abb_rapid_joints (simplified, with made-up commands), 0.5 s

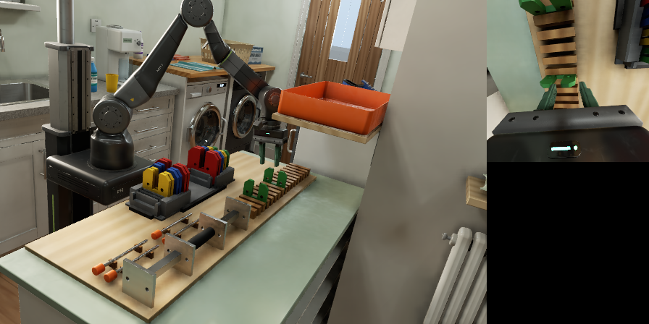R joints -38 41 84 -7 50 -47, 536 269 117, 14 0 -99, -99 1 -14, 45. Torso joints 517. Base. Camera 1011 -914 573, -41 84 -35, 87 48 14
MoveAbsJ [-38.4,40.5,83.9,-6.8,49.6,-46.8], v10, fine, tool0;
g_MoveTo 44.8;
Set_torso [517.5];
Set_base [0.0,0.0,0.0];

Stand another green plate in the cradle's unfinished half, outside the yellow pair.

MoveAbsJ [-38.3,40.5,84.3,-6.8,49.1,-46.9], v10, fine, tool0;
Set_base [0.0,0.1,0.0];
